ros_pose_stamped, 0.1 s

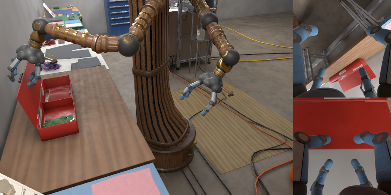R -391 -915 1145, -36 -40 -84, 12 -92 38, 84, tips 0 -52 179, 53 0 179, 0 52 179, -53 0 178. L 406 -547 990, -44 -39 -81, 69 -72 -2, 160, tips 0 89 179, 90 0 179, 0 -90 179, -90 0 179. Base. Camera 643 -1505 1599, -41 76 -51, 89 46 -3
right_pose: {position: {x: -0.3911, y: -0.9146, z: 1.1451}, orientation: {x: 0.959, y: 0.021, z: -0.195, w: 0.204}}
right_gripper: {position: 0.0845}
right_thumb: {thumb_x: 0.0000, thumb_y: -0.0523, thumb_z: 0.1789}
right_index: {index_x: 0.0529, index_y: -0.0002, index_z: 0.1786}
right_middle: {middle_x: 0.0000, middle_y: 0.0518, middle_z: 0.1788}
right_ring: {ring_x: -0.0532, ring_y: -0.0003, ring_z: 0.1785}
left_pose: {position: {x: 0.4063, y: -0.5471, z: 0.9903}, orientation: {x: 0.880, y: 0.360, z: -0.291, w: 0.105}}
left_gripper: {position: 0.1597}
left_thumb: {thumb_x: 0.0000, thumb_y: 0.0894, thumb_z: 0.1785}
left_index: {index_x: 0.0896, index_y: 0.0001, index_z: 0.1789}
left_middle: {middle_x: 0.0000, middle_y: -0.0899, middle_z: 0.1787}
left_ring: {ring_x: -0.0901, ring_y: 0.0000, ring_z: 0.1791}
base: {forward: 0.0000, left: 0.0000, turn_left: 0.000}

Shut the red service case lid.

right_pose: {position: {x: -0.3910, y: -0.9150, z: 1.1362}, orientation: {x: 0.959, y: 0.022, z: -0.195, w: 0.204}}
right_gripper: {position: 0.0755}
right_thumb: {thumb_x: 0.0000, thumb_y: -0.0482, thumb_z: 0.1783}
right_index: {index_x: 0.0475, index_y: -0.0002, index_z: 0.1781}
right_middle: {middle_x: 0.0000, middle_y: 0.0465, middle_z: 0.1783}
right_ring: {ring_x: -0.0478, ring_y: -0.0003, ring_z: 0.1780}
left_pose: {position: {x: 0.4064, y: -0.5470, z: 0.9903}, orientation: {x: 0.880, y: 0.360, z: -0.291, w: 0.106}}
left_gripper: {position: 0.1595}
left_thumb: {thumb_x: 0.0000, thumb_y: 0.0896, thumb_z: 0.1785}
left_index: {index_x: 0.0902, index_y: 0.0001, index_z: 0.1784}
left_middle: {middle_x: 0.0000, middle_y: -0.0894, middle_z: 0.1785}
left_ring: {ring_x: -0.0902, ring_y: 0.0000, ring_z: 0.1785}
base: {forward: -0.0001, left: 0.0000, turn_left: 0.000}
